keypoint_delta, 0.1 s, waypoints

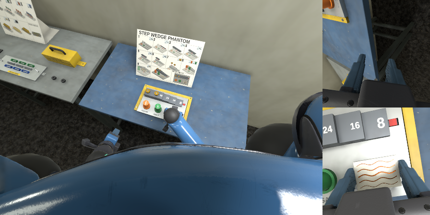R 79 783 311, 14 90 42, 95 -1 -31, 79. L -242 694 155, -7 79 60, -51 49 -70, 40. Base. Head -7 66. Camera 821, 0 91 41, 100 0 0

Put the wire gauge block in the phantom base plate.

R501500501487501502509502494 L500500501500499498501500498 E495498
